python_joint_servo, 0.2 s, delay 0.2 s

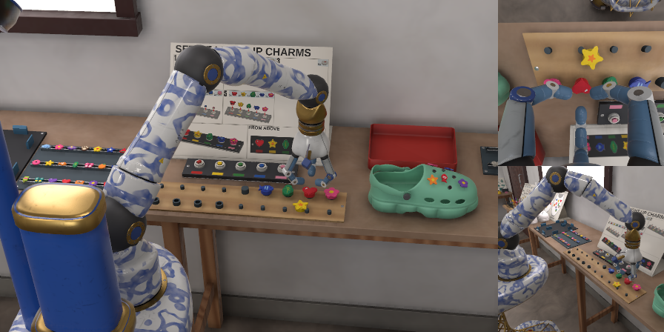R joints 31 42 -13 84 11 56 -106, 473 -334 46, 0 2 -100, 51 86 2, 30, tips 0 -23 133, 20 11 133, -20 11 132. Torso joints 451. Base. Camera -1129 -495 1236, 80 15 -58, 16 -99 -4
arm.servo_j([0.539, 0.728, -0.225, 1.472, 0.199, 0.972, -1.858])
arm.gripper.move(0.030)
arm.move_thumb(0.000, -0.023, 0.133)
arm.move_index(0.020, 0.011, 0.133)
arm.move_middle(-0.020, 0.011, 0.132)
torso.move(0.451)
base.move(0.000, 0.000, 0.000)

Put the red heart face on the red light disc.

arm.servo_j([0.541, 0.736, -0.221, 1.481, 0.200, 0.957, -1.865])
